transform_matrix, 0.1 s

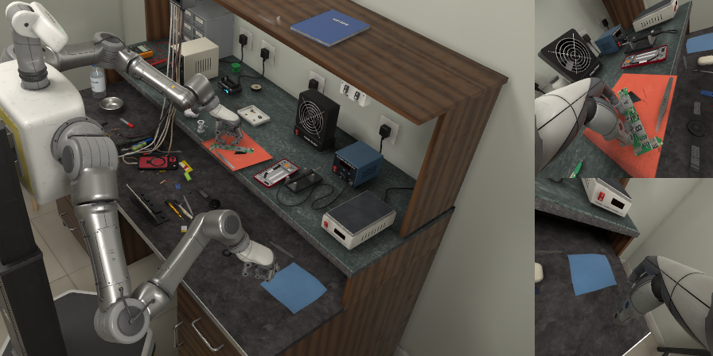R 388 -520 134, 0 0 -100, 69 -72 0, 8, tips 17 33 122, 19 68 124, 7 47 80, -11 44 71. L 672 -12 175, -4 -10 -99, -70 71 -5, 6, tips 17 -34 122, 18 -67 123, 7 -47 72, -11 -45 64. Base. Camera -344 -1241 1341, 55 55 -63, 75 -65 9
right matrix: 0.720 0.694 0.001 0.388 0.694 -0.720 0.001 -0.520 0.001 0.000 -1.000 0.134; gripper: 0.008; thumb: 0.017 0.033 0.122; index: 0.019 0.068 0.124; middle: 0.007 0.047 0.080; ring: -0.011 0.044 0.071
left matrix: -0.712 -0.701 -0.041 0.672 -0.695 0.712 -0.104 -0.012 0.102 -0.045 -0.994 0.175; gripper: 0.006; thumb: 0.017 -0.034 0.122; index: 0.018 -0.067 0.123; middle: 0.007 -0.047 0.072; ring: -0.011 -0.045 0.064
base: 0.000 0.000 0.000

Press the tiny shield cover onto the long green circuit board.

right ring: -0.011 0.044 0.072
left matrix: -0.712 -0.701 -0.045 0.670 -0.699 0.713 -0.056 -0.009 0.071 -0.008 -0.997 0.182; thumb: 0.017 -0.035 0.122; index: 0.018 -0.066 0.123; middle: 0.007 -0.047 0.075; ring: -0.011 -0.044 0.067
